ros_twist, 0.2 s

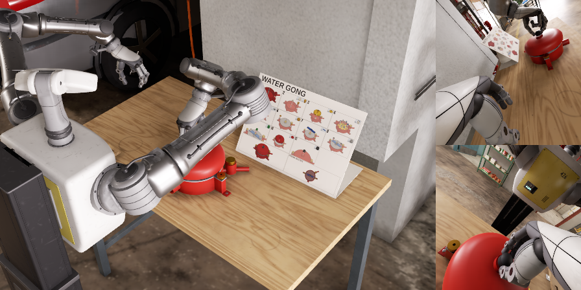R 509 -15 154, 1 -1 -100, -100 2 -1, 21, tips 16 32 133, 26 69 136, 6 70 136, -11 44 64. L 608 401 178, 0 0 -100, -49 87 0, 49, tips 13 -18 134, 25 -84 135, 7 -83 135, -11 -43 71. Base. Camera -487 -1056 1273, 57 54 -62, 66 -75 -3

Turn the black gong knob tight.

right_twist: {linear: {x: -0.002, y: -0.002, z: 0.000}, angular: {x: -0.02, y: 0.03, z: -2.10}}
right_gripper: {position: 0.006}
right_thumb: {thumb_x: -0.001, thumb_y: -0.005, thumb_z: 0.004}
right_index: {index_x: 0.000, index_y: 0.000, index_z: 0.000}
right_middle: {middle_x: 0.000, middle_y: 0.000, middle_z: 0.000}
right_ring: {ring_x: 0.000, ring_y: 0.001, ring_z: -0.005}
left_twist: {linear: {x: 0.000, y: 0.000, z: 0.000}, angular: {x: 0.00, y: 0.00, z: 0.00}}
left_gripper: {position: 0.049}
left_thumb: {thumb_x: 0.000, thumb_y: 0.000, thumb_z: 0.000}
left_index: {index_x: 0.000, index_y: 0.000, index_z: 0.000}
left_middle: {middle_x: 0.000, middle_y: 0.000, middle_z: 0.000}
left_ring: {ring_x: 0.000, ring_y: 0.000, ring_z: 0.000}
cmd_vel: {linear: {x: 0.000, y: 0.000}, angular: {z: 0.00}}
